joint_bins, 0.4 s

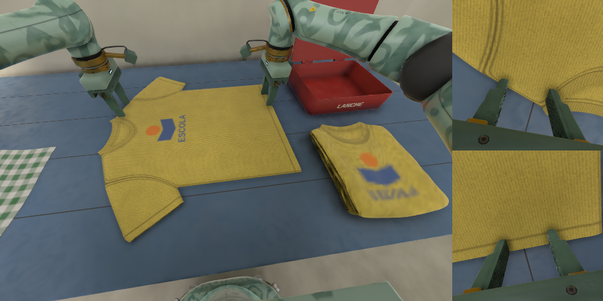R joints 114 26 -94 64 -120 109 -88, 678 -196 19, -1 1 -100, 100 1 -1, 50. L joints 118 33 -101 67 132 -105 -25, 677 257 23, 1 0 -100, -100 0 -1, 50. Torso joints 133. Base. Head -7 54. Camera 241 -9 351, 58 -7 -81, -12 -99 0

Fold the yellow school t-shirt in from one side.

125 128 128 127 128 125 129 116 126 128 128 128 126 130 127 115 128 128 128 128 128 128
